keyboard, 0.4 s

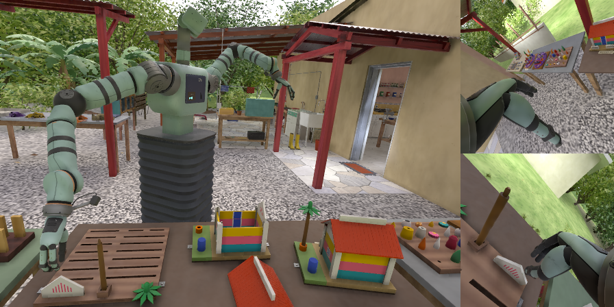R -412 459 508, 0 100 0, 12 0 -99, 19, tips 13 24 105, 18 55 105, 4 55 106. L 303 48 1383, 0 100 0, -92 0 38, 81, tips 13 10 103, 18 -89 104, 3 -90 105. Base. Camera 1280, 2 27 96, 100 -6 0

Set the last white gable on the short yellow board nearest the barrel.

R> a1 f17
